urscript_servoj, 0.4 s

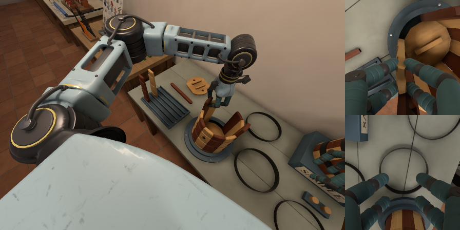R joints 90 87 -83 126 94 -95 -133, 370 -339 241, 0 0 -100, -99 13 0, 35, tips 19 -26 131, 19 26 131, -19 26 131, -19 -26 131. L joints 97 23 -95 94 -85 87 -67, 462 36 226, 1 0 -100, -74 -67 -1, 4, tips 19 9 130, 19 -12 130, -19 -11 130, -19 10 130. Torso joints 703. Base. Head 32 59. Camera 111 34 626, 43 27 -86, 52 -85 0
servoj([1.5654, 1.5103, -1.4545, 2.1906, 1.6370, -1.6602, -2.3236]) # right
rq_move(175) # right
set_thumb([0.019, -0.026, 0.131]) # right
set_index([0.019, 0.026, 0.131]) # right
set_middle([-0.019, 0.026, 0.131]) # right
set_ring([-0.019, -0.026, 0.131]) # right
servoj([1.6883, 0.3953, -1.6552, 1.6478, -1.4822, 1.5182, -1.1650]) # left
rq_move(245) # left
set_thumb([0.019, 0.009, 0.130]) # left
set_index([0.019, -0.012, 0.130]) # left
set_middle([-0.019, -0.011, 0.130]) # left
set_ring([-0.019, 0.010, 0.130]) # left
set_torso([0.703])
set_base([0.000, 0.000, 0.0000])
set_head([0.5515, 1.0353])

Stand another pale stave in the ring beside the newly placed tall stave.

rq_move(173) # right
servoj([1.6656, 0.3957, -1.6717, 1.6502, -1.5056, 1.4941, -1.1624]) # left
rq_move(255) # left
set_thumb([0.019, -0.009, 0.120]) # left
set_index([0.019, 0.016, 0.114]) # left
set_middle([-0.019, 0.016, 0.115]) # left
set_ring([-0.019, -0.016, 0.115]) # left
set_base([0.000, 0.000, 0.0002])
